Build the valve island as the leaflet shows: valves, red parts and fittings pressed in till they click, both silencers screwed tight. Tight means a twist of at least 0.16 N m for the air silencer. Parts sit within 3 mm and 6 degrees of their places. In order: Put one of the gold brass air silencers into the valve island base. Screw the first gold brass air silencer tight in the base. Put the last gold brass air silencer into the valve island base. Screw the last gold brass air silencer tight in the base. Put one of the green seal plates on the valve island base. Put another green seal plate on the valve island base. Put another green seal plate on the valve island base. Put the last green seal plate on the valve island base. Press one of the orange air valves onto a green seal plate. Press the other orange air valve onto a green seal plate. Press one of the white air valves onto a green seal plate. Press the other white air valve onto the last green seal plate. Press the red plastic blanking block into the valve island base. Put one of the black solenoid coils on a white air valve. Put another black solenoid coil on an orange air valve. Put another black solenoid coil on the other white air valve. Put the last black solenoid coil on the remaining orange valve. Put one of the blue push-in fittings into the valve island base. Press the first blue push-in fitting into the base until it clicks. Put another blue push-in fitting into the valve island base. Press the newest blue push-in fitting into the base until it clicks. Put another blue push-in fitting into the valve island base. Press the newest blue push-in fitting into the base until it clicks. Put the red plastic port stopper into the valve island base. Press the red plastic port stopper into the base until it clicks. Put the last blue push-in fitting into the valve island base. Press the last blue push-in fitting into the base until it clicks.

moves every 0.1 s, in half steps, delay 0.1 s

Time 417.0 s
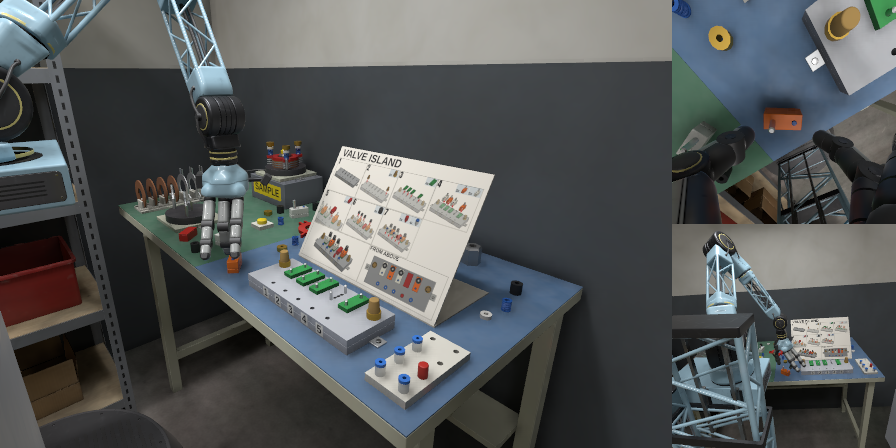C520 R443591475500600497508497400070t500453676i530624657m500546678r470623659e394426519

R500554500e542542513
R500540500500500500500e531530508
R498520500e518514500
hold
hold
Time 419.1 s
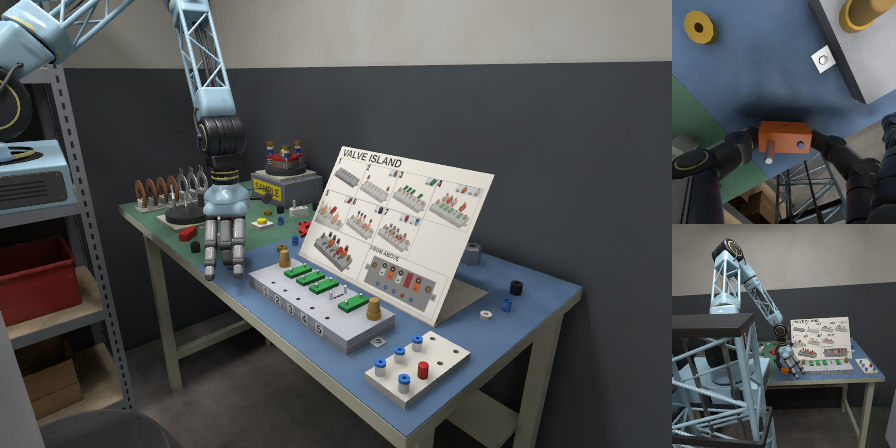C520 R443598473500600498507498400051t500462675i530612667m500536678r470610669e401429517

R559454412500530500500i500492505r500497502e529500474
R576464405500536500500i500492505e547518476
R588472404500538500500i500492505r500497502e562532478
R595476407500538500500
R600480412500540500500
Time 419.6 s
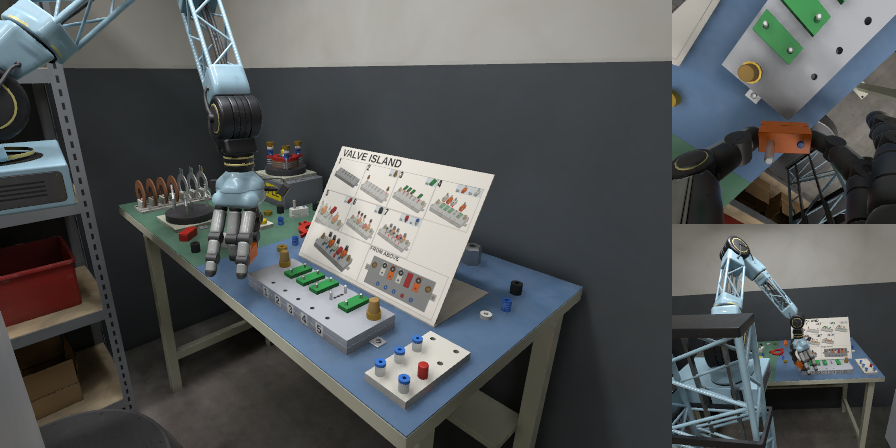C520 R460588450500600498478498402051t500462675i530600674m500536678r470606671e414433510

R602482416498540500500e570554477
R607484422498538500500e570560479
R610486427500538500500e569560473
R612490431500540498500e570562465
R613496437500538498500e568564463
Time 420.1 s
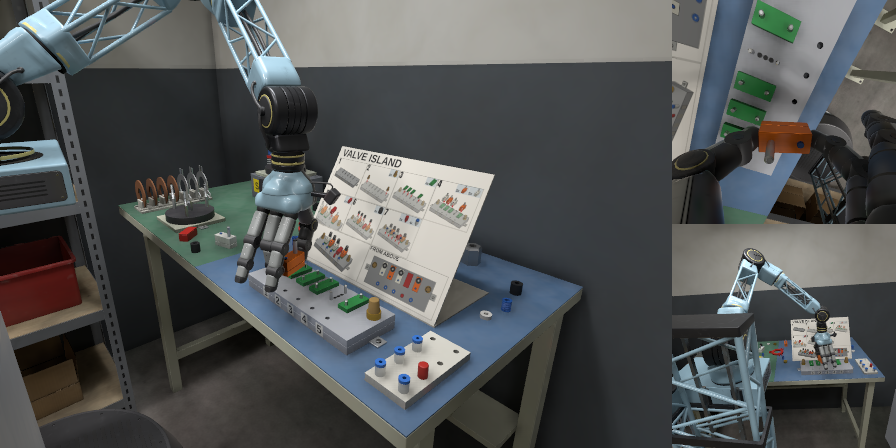C520 R488583430498600498445497416051t500462675i530598676m500536678r470605672e432449503

R611504451500534498500
R601516467500530498500
R571530485500520498500
R536536499
R513524504499502496500
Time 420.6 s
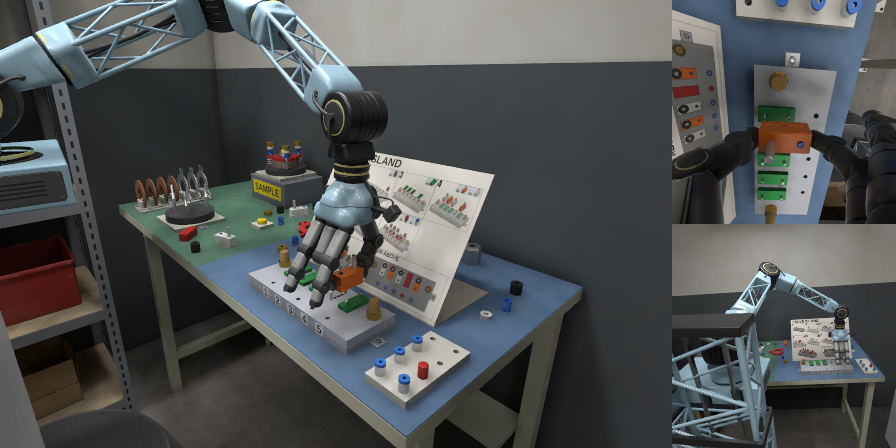C520 R511587421497600498426496433051t500462675i530598676m500536678r470605672e445464496

R502508504
hold
hold
hold
hold
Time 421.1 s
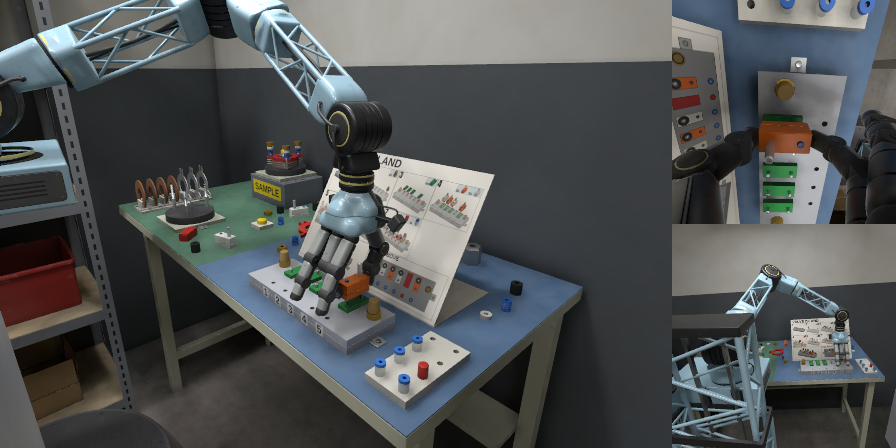C520 R512590421498600498425498434051t500462675i530598676m500536678r470605672e445464496

hold
R500498502
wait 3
R500502500
R500506502500500502500
R502508502
R502510500
R498512498
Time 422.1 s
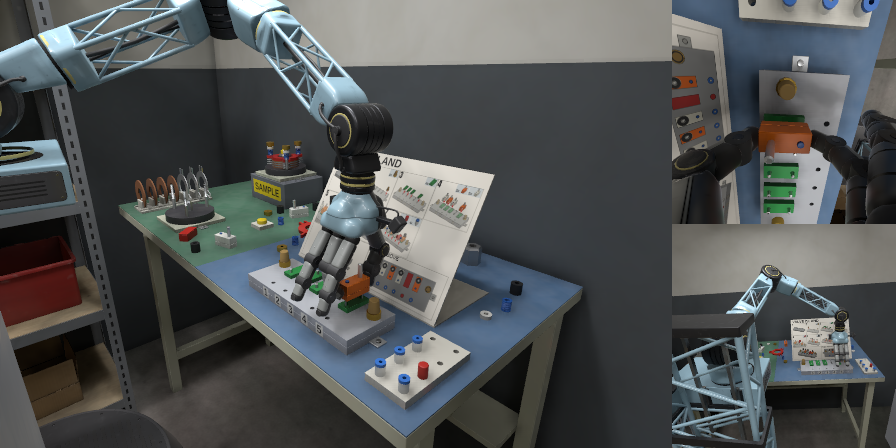C520 R513591422497600498425497434051t500462675i530598676m500536678r470605672e446465496

R498512498
R500510500e504512501
R500510500e502512504
R500512500
R500512500
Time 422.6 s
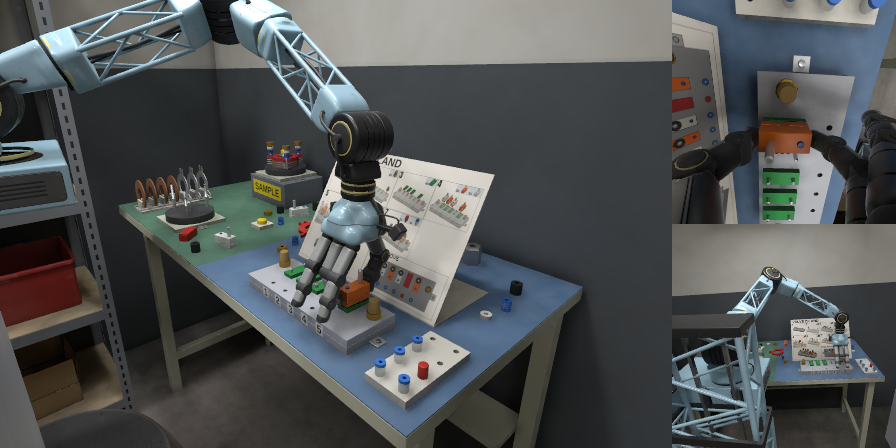C520 R512594422497600498425497433051t500462675i530598676m500536678r470605672e446467496

R500514500
R500518500
R500522500
hold
hold
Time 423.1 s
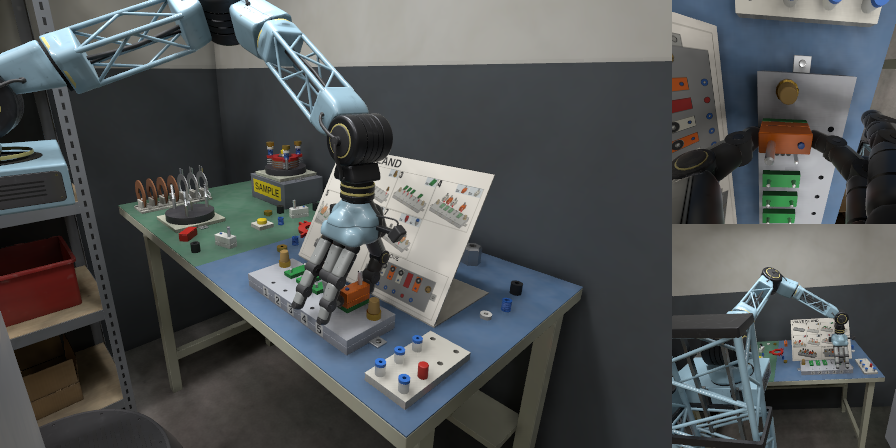C520 R513594421498600498425497433051t500463675i530598676m500537677r470605672e447467496

R498516500
R498510500
R500506500
R500502500
R500496500
R500494500
hold
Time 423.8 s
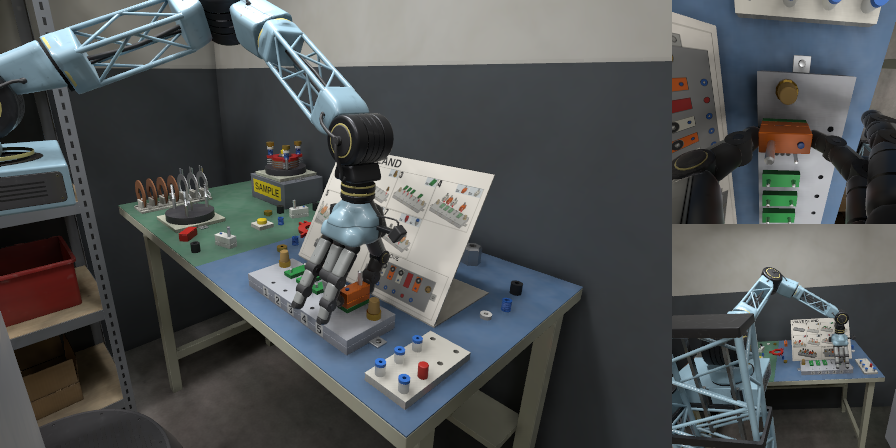C520 R512594421497600498425497433051t500463675i530598676m500536678r470605672e446467496

hold
R500496500t500518495m500471491
R500498500t500502500m500497500
Rt500499500m500500501
Rm500501500
R500496500t500500499
R498490500t500500499m500500499
R498470500t500496500m500503500
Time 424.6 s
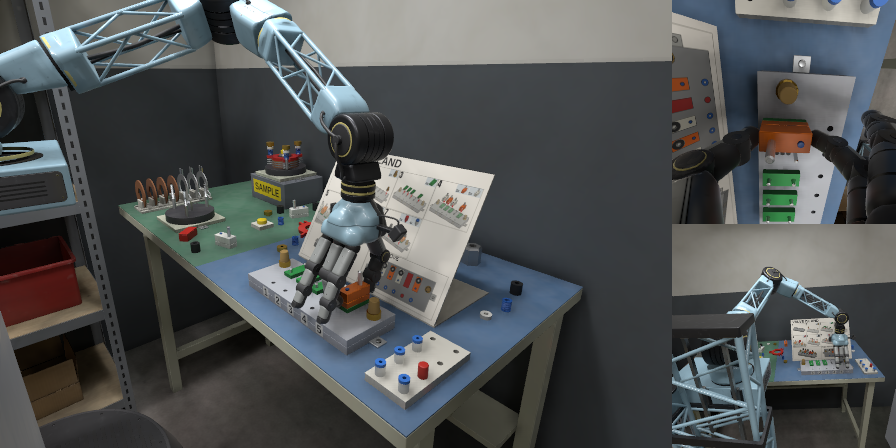C520 R513593421497600498425497434056t500460675i530598676m500540678r470605672e446466496

R500448500t500491500i500513492m500507499r500509494e485474506
R501418504500498500500t500491501i500520487m500506500r500514490e477458507
R500396512502496500500t500495501i500519487r500513490e467444510
R501380526502490500500i500514489m500501500r500510492e457434514
R503380542502484500500i500509493r500505496e450434519
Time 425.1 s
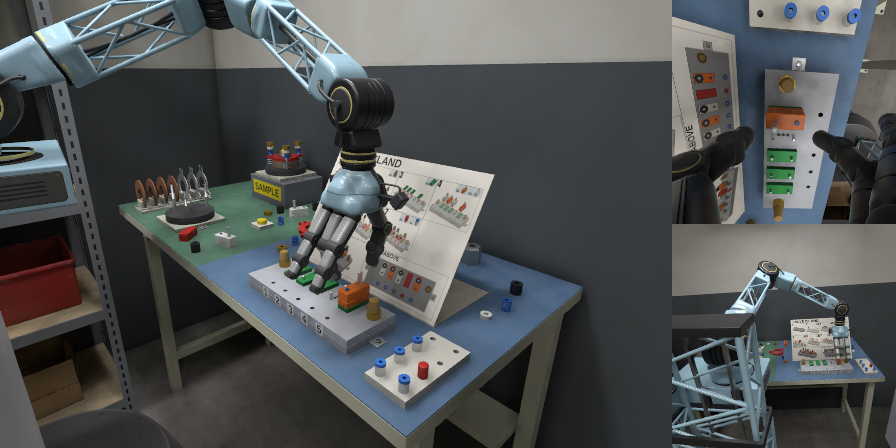C520 R512574423498600499427498432070t500452676i530617663m500546678r470617663e439454498

R507392568502474498500r500505496e441434524
R505404588502468498500i500503498r500504496e437438528
R507420602503462496500e437446530
R509432612503458496500r500504497
R509444618503454496500i500501499
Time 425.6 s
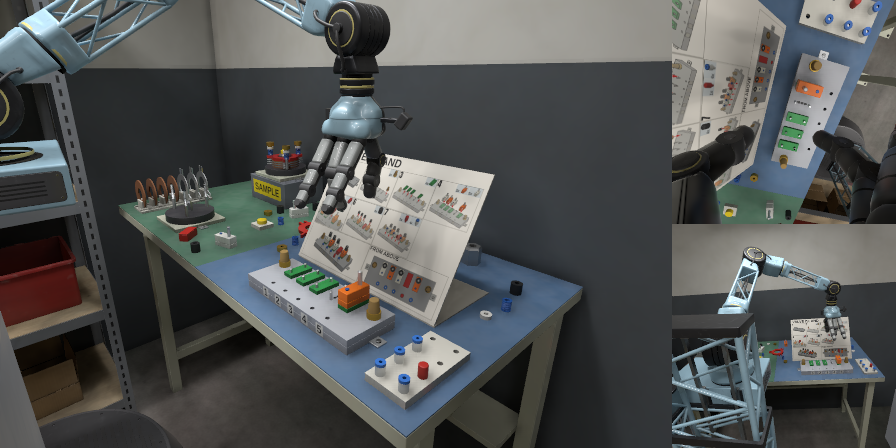C520 R514549443502600501447502415071t500452676i530623658m500546678r470621661e423438506

R508450624503454496500r500503497
R508456626503454494500i500502498e447470525
R510460626501454492500e451476527
R511466628501452492500e454480522
R511470628501452492500e460482519
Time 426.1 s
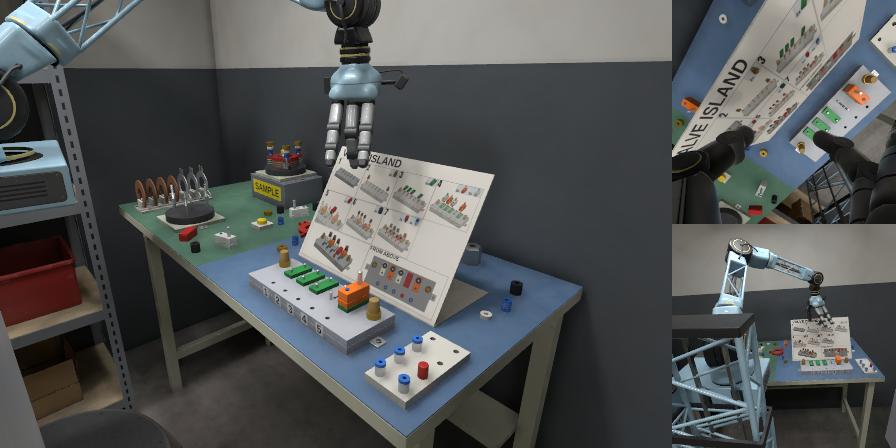C520 R516538472506600503482504402071t500452676i530623659m500546678r470624657e411432511

R510474626501452492500i500503497e466488519
R509478630501452492500e470492518
R507486632501452492500e474498519
R509494630501452490500e479504521
R511508628499452490500
